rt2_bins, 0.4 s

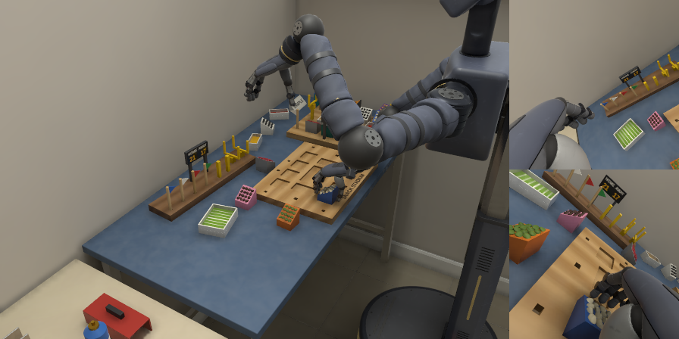R 400 145 50, 13 0 -99, 99 -4 13, 63, tips 15 7 124, 21 84 125, 4 85 125, -13 85 121, -27 87 109. L 487 366 469, 0 0 -100, -100 0 0, 96, tips 15 9 124, 21 -103 125, 4 -104 125, -12 -104 122, -28 -103 103. Base. Camera -65 1410 976, 43 -73 -53, -87 -49 -3

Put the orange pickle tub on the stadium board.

0 128 121 200 129 130 130 92 128 129 128 128 128 128 128 128 128 128 128 128 128 128 128 124 108 67 128 128 118 65 129 115 129 128 135 129 128 133 128 128 135 128 128 134 130 128 128 128
